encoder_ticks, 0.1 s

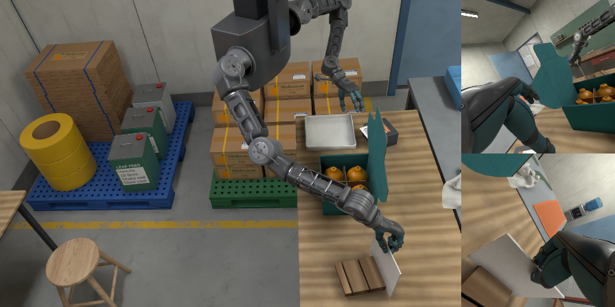R joints 51 29 -35 45 56 -48 -56, 740 -386 1010, 22 -32 -92, 72 69 -7, 1, tips 15 37 124, 24 53 126, 7 53 125, -10 40 60. L joints 16 78 -72 142 -42 -41 104, 350 150 1071, 40 -33 -85, -82 29 -50, 88, tips 15 5 124, 23 -98 126, 6 -98 126, -10 -40 66. Torso joints 542. Base. Camera 903 -1165 2227, -51 50 -69, 79 60 -15
2624,2374,1655,2558,2681,1497,1406,1,15,37,124,24,53,126,7,53,125,-10,40,60,2231,2933,1227,3668,1570,1580,3228,88,15,5,124,23,-98,126,6,-98,126,-10,-40,66,542,0,0,2048

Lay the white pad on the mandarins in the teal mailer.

2622,2404,1656,2636,2665,1449,1458,0,16,42,123,23,50,125,7,51,125,-10,41,59,2231,2932,1226,3667,1571,1580,3228,88,15,4,124,23,-98,126,6,-98,126,-10,-40,65,542,0,0,2048
